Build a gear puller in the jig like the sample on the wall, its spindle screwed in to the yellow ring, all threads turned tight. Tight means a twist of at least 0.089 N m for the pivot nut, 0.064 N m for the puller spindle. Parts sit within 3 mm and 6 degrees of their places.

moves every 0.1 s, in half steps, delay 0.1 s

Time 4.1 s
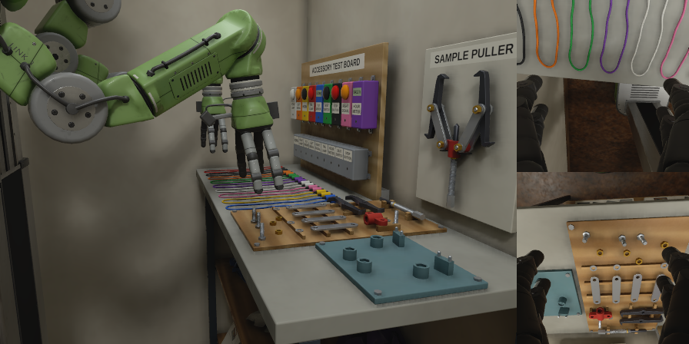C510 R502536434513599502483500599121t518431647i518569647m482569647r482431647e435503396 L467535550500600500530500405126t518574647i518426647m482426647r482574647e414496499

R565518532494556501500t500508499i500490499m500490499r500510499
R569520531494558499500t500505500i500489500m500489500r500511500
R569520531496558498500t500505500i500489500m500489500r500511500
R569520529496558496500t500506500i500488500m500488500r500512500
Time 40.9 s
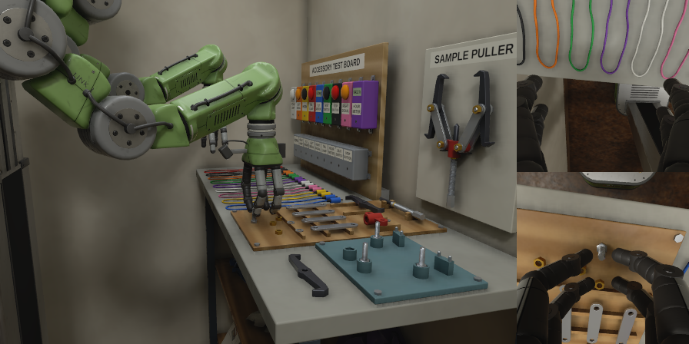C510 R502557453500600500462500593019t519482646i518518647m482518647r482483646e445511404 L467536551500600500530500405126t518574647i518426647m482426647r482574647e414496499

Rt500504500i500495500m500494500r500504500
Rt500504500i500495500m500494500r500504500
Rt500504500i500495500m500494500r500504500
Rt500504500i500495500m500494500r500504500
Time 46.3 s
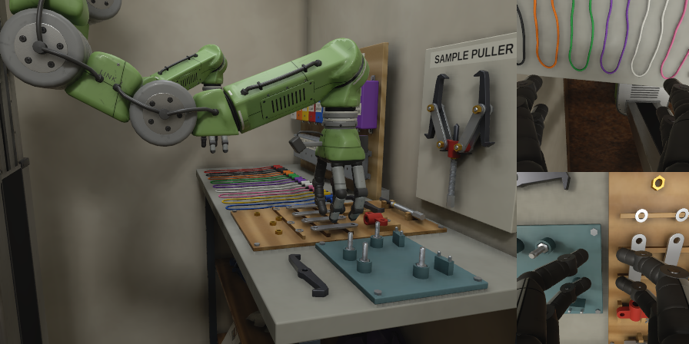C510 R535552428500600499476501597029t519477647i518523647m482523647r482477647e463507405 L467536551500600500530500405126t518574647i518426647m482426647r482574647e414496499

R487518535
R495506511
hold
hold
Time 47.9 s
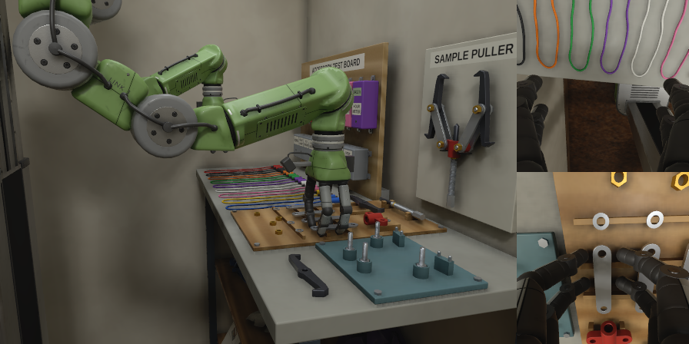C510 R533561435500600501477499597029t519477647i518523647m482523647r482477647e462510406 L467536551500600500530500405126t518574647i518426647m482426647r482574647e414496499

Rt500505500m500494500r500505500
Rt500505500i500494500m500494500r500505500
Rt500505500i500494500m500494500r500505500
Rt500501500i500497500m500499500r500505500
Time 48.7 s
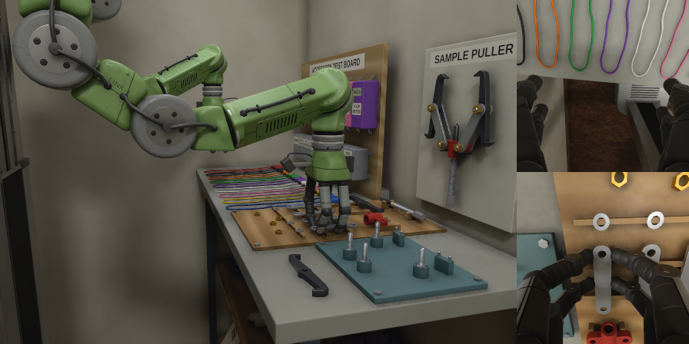C510 R533561435500600501477499597015t519484646i518515646m482515646r482484647e462510406 L467536551500600500530500405126t518574647i518426647m482426647r482574647e414496499

R499448494
R505434473500508500500
R513436446500516500500
R522452415500526500500
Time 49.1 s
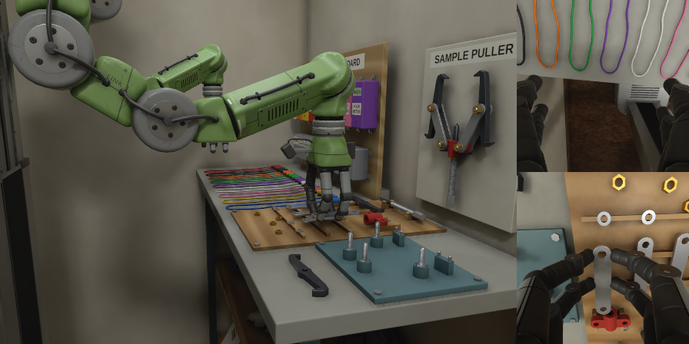C510 R533551431500600501480499598014t519485646i518515646m482515646r482484646e463506405 L467536551500600500530500405126t518574647i518426647m482426647r482574647e414496499

R528470393500532500500
R528484381500536500500
R528486381500536500500
R528490381500536500500
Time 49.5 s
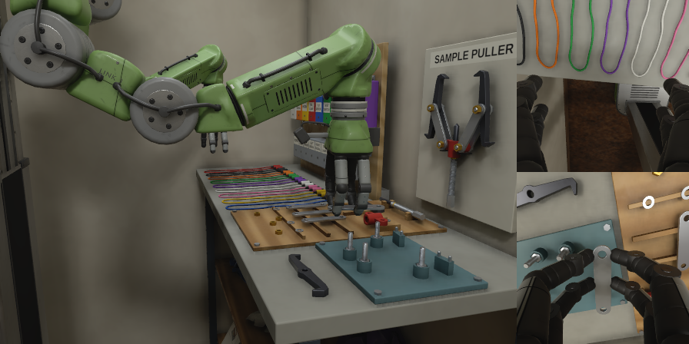C510 R539545410500600501503499600014t519485646i518515646m482515646r482484646e466504398 L467536551500600500530500405126t518574647i518426647m482426647r482574647e414496499

R527498389498534500500
R520520420498526500500
R511536453498514500500
R502530482500506500500
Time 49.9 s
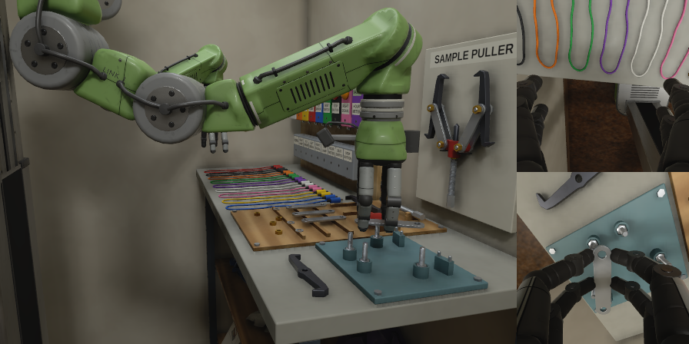C510 R545548390500600502524499597014t519485646i518515646m482515646r482484646e470505393 L467536550500600500530500405126t518574647i518426647m482426647r482574647e414496499

R500510496
hold
R496498500498500498500
hold
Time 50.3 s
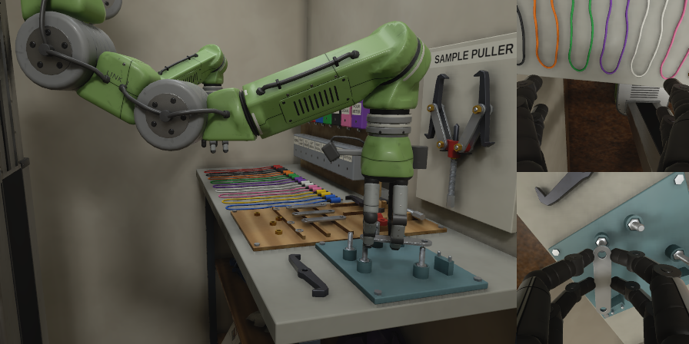C510 R545550388500600502526499597014t519485646i518515646m482515646r482484646e470506393 L467536551500600500530500405126t518574647i518426647m482426647r482574647e414496499

R498498500
hold
hold
R498504500500498500500
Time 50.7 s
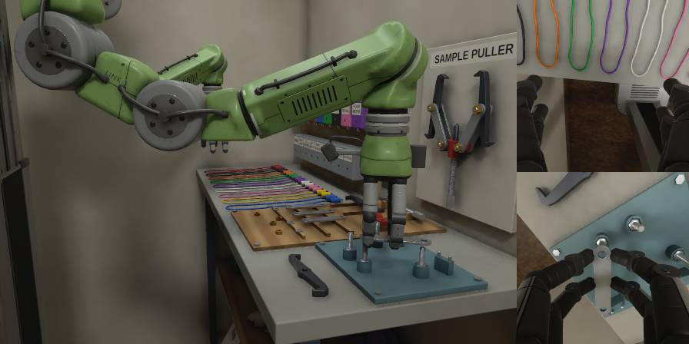C510 R545550388500600501526499597014t519485646i518515646m482515646r482484646e470506393 L467536551500600500530500405126t518574647i518426647m482426647r482574647e414496499

R498508500
R498508500
R498506498
R498504498
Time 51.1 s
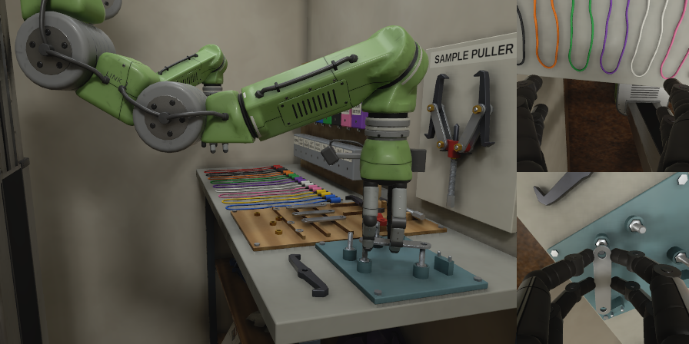C510 R545552389500600501525499597014t519485646i518515646m482515646r482484646e470507393 L467536551500600500530500405126t518574647i518426647m482426647r482574647e414496499

R498504500
R498502500
hold
hold
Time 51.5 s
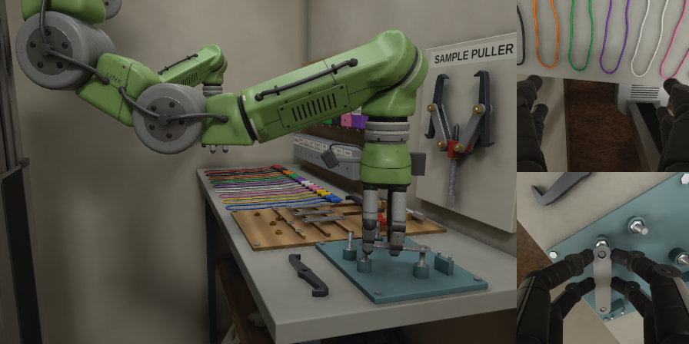C510 R545553388500600501525499597014t519485646i518515646m482515646r482484646e470507393 L467536551500600500530500405126t518574647i518426647m482426647r482574647e414496499

R498508500
R498516500
R498522500
R498518500
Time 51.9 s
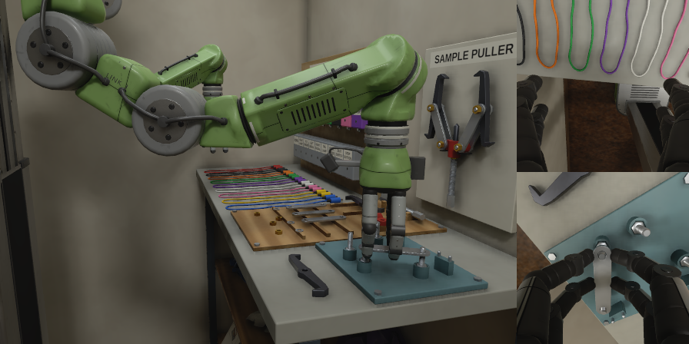C510 R545555389500600501525499597014t519485646i518515646m482515646r482484646e469508393 L467536551500600500530500405126t518574647i518426647m482426647r482574647e414496499

R498512500
hold
hold
hold
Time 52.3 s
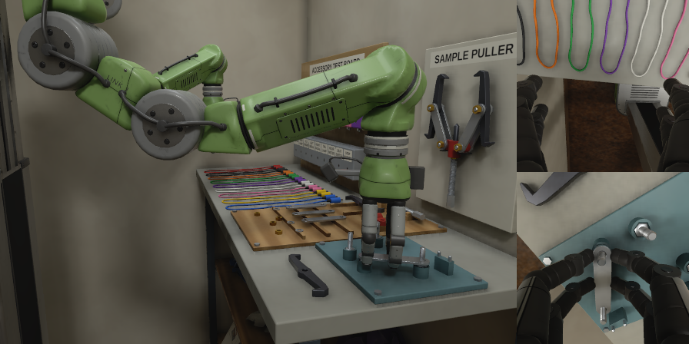C510 R545558389500600501525499597014t519485646i518515646m482515646r482484646e469509393 L467536551500600500530500405126t518574647i518426647m482426647r482574647e414496499

R498500498t500505498i500494498m500493497r500507497
R498502498t500499500i500499500m500499500r500501500
Ri500501500m500501500r500499500
Rt500499500i500501500m500501500r500499500
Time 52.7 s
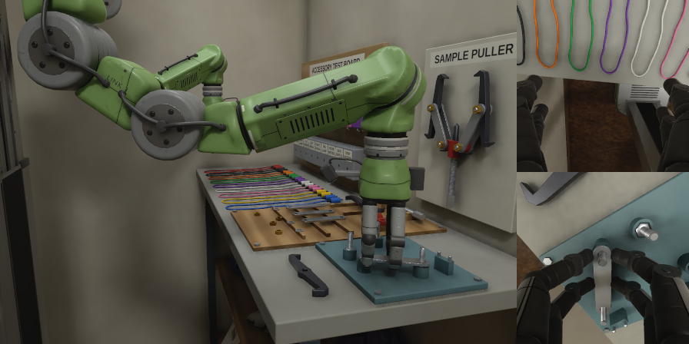C510 R545558388500600501525499597017t519483647i518516646m482516647r482483647e469509393 L467536551500600500530500405126t518574647i518426647m482426647r482574647e414496499

R498498500t500498500i500502500m500502500r500498500
R498492500t500497500i500503500m500503500r500497500
R498468502t500495500i500505500m500506500r500495500
R495444509500498500500
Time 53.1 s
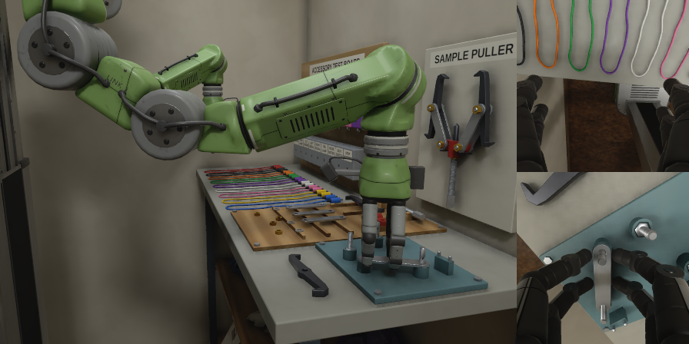C510 R545556388500600501525499597024t519479647i518520646m482520647r482479647e469508393 L467536551500600500530500405126t518574647i518426647m482426647r482574647e414496499

R488440539500492500500i500503500r500498500
R479454574500484500500
R470480605500478500500i500501500
R466502622500476500500
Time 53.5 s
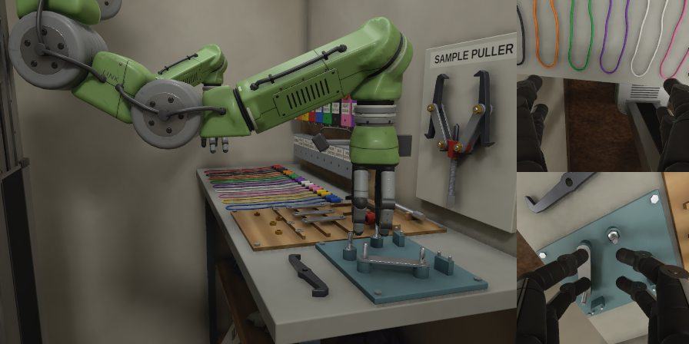C510 R542547402501600501515499599029t519477647i518522647m482523647r482477647e467505397 L467536550500600500530500405126t518574647i518426647m482426647r482574647e414496499

R465514630500476502500e482506538
R466516628500474502500e488504537
R464518628502474500500e490504537
R464518628502474500500
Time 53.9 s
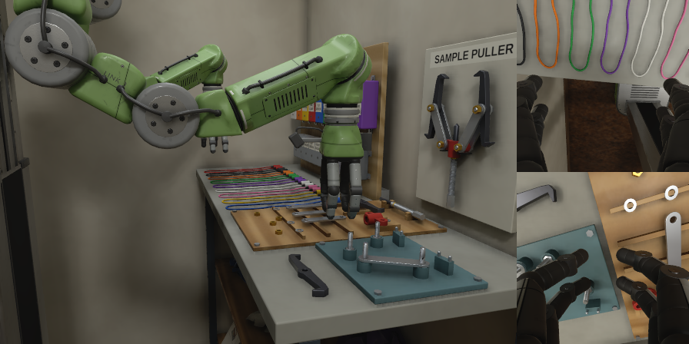C510 R535550429500600500497500600029t519477647i518523647m482523647r482477647e464507405 L467536551500600500530500405126t518574647i518426647m482426647r482574647e414496499

R464516628502476500500
R466514624502476500500
R472518605502480500500
R480518578502484500500
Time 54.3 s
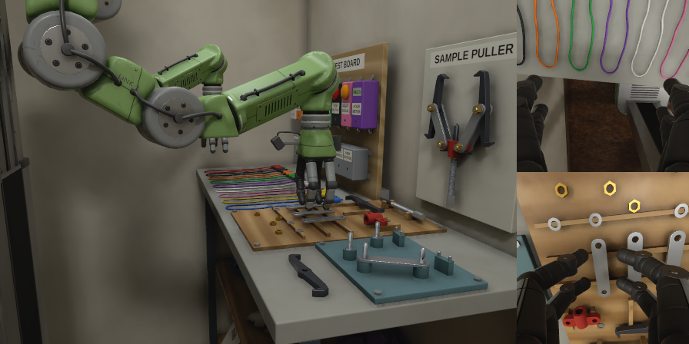C510 R528553454500600500481500598029t519477647i518523647m482523647r482477647e464508414 L467536551500600500530500405126t518574647i518426647m482426647r482574647e414496499

R488512541
hold
hold
hold
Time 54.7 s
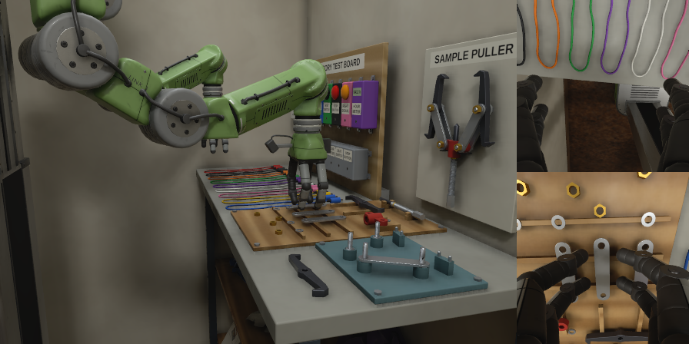C510 R526555459500600500477500597029t519477647i518523647m482523647r482477647e464508416 L467536551500600500530500405126t518574647i518426647m482426647r482574647e414496499

hold
hold
R498512500500498500500
R498522500
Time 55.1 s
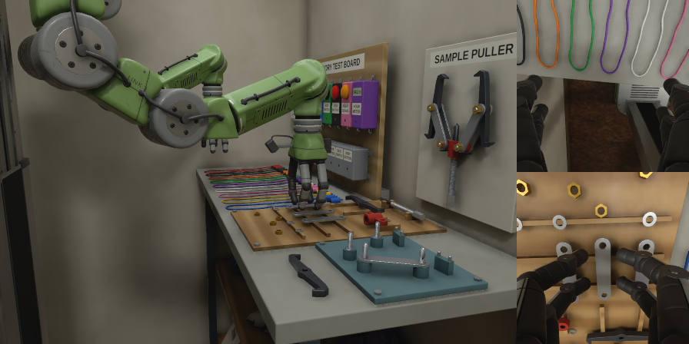C510 R526556459500600500477500597029t519477647i518523647m482523647r482477647e464508416 L467536551500600500530500405126t518574647i518426647m482426647r482574647e414496499

R498524498
R500520498500500500500
R500514498
R498510498
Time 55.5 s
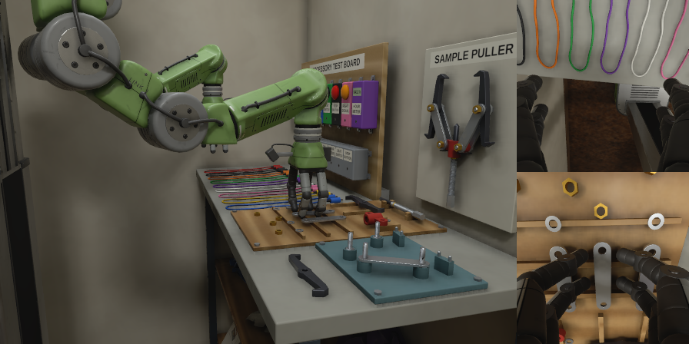C510 R526561459500600500476500597029t519477647i518523647m482523647r482477647e464510416 L467536551500600500530500405126t518574647i518426647m482426647r482574647e414496499

hold
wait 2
Rt500505500i500495500m500494500r500505500
hold
Rt500505500i500495500m500494500r500505500
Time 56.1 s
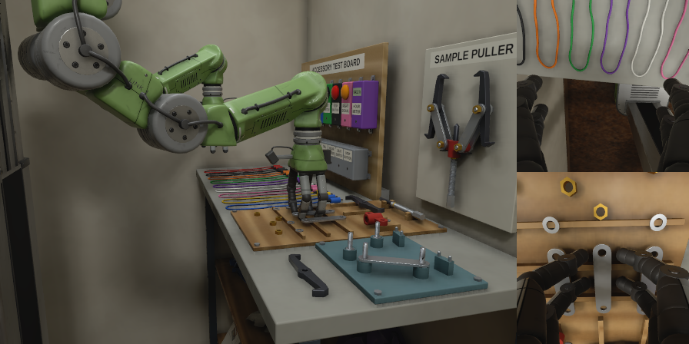C510 R526561459500600500476500597024t519480647i518521647m482521647r482480647e464510416 L467536551500600500530500405126t518574647i518426647m482426647r482574647e414496499

Rt500505500i500495500m500494500r500505500
Rt500505500i500495500m500494500r500505500
Rt500501499i500499499m500498499r500501499
Rt500503498i500494497m500493497r500507497
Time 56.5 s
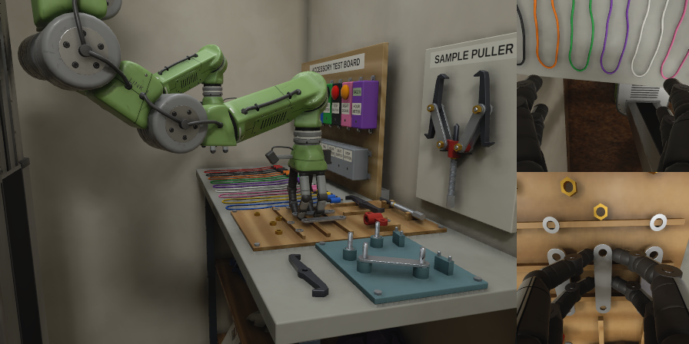C510 R526561459500600500476500597017t519484647i518517647m482516648r482483647e464510416 L467536551500600500530500405126t518574647i518426647m482426647r482574647e414496499

Rt500507497i500488495m500488495r500512495
Rt500509497i500487495m500486494r500514495
hold
R499486494500498500500
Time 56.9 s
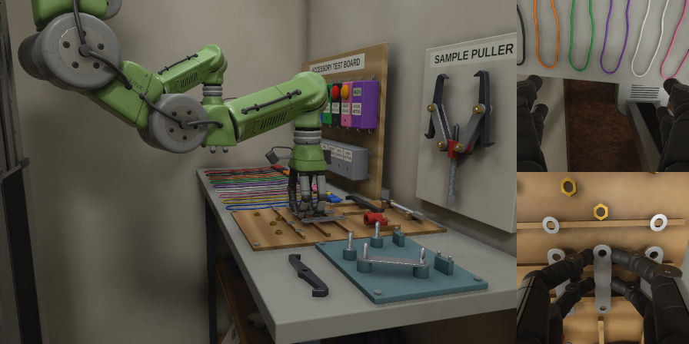C510 R526561459500600500476500597015t519485646i518515646m482515646r482484646e464510416 L467536551500600500530500405126t518574647i518426647m482426647r482574647e414496499

R503466486500496500500
R510456459500490500500
R518464422500480500500
R526474395500474500500
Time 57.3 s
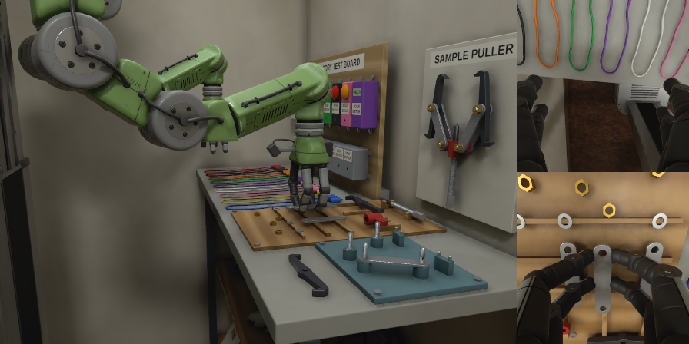C510 R528555454500600500471500596015t519485646i518516646m482515646r482484646e464508412 L467536551500600500530500405126t518574647i518426647m482426647r482574647e414496499

R529478385500472500500
R531478382498470500500
R529480385498470500500
R531480386498470500500
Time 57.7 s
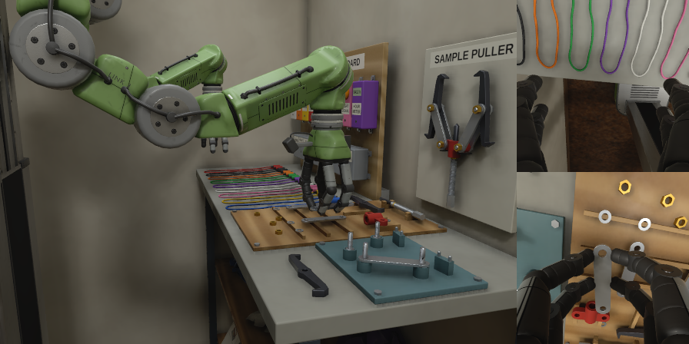C510 R534551430500600500452500588015t519485646i518515646m482515646r482484646e464506405 L467536551500600500530500405126t518574647i518426647m482426647r482574647e414496499

R531480386498470500500
R524492399498474500500
R517510426500480500500
R510516455500488498500
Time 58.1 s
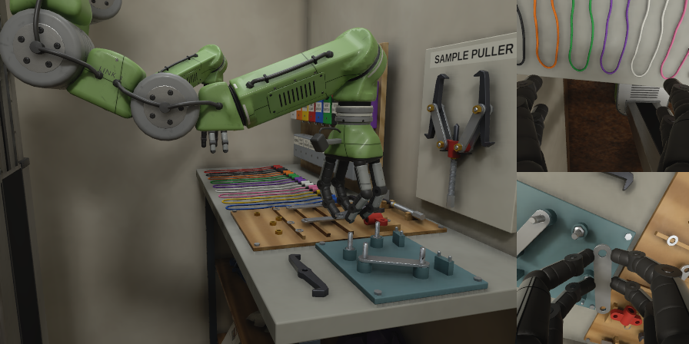C510 R540548409499600500436499577015t519485646i518515646m482515646r482484646e466503399 L467536551500600500530500405126t518574647i518426647m482426647r482574647e414496499

R504508482
R500500496
R498498502498500500500
hold
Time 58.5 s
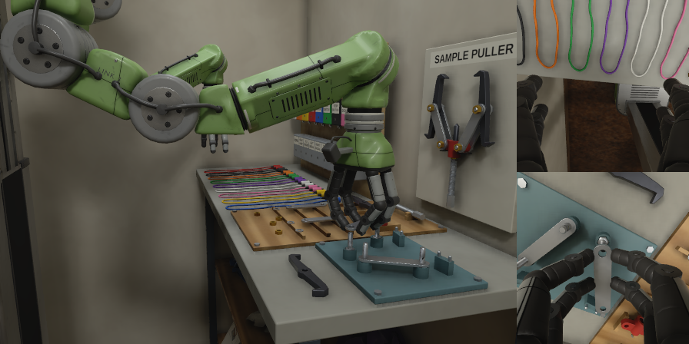C510 R541550405500600500433500575015t519485646i518515646m482515646r482484646e466504398 L467536551500600500530500405126t518574647i518426647m482426647r482574647e414496499

R498498500
R498502498500500498500
R498506498500498496500
R496508498500496498500
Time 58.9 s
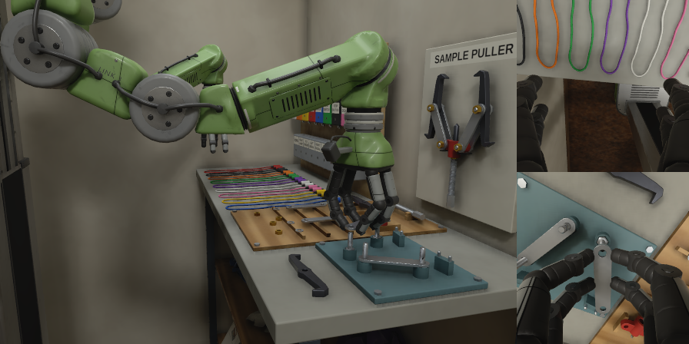C510 R541551405501600499433501574015t519485646i518515646m482515646r482484646e466504398 L467536551500600500530500405126t518574647i518426647m482426647r482574647e414496499

R496506498
R498506500
R498506500
R498504500
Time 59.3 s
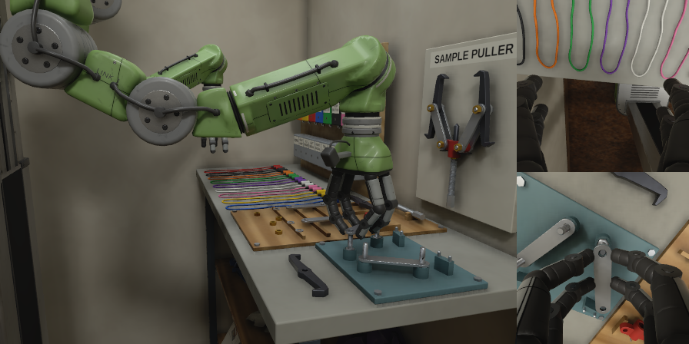C510 R541552405501600499432501573015t519485646i518515646m482515646r482484646e465505398 L467536551500600500530500405126t518574647i518426647m482426647r482574647e414496499

hold
hold
hold
R498508498
R498518498
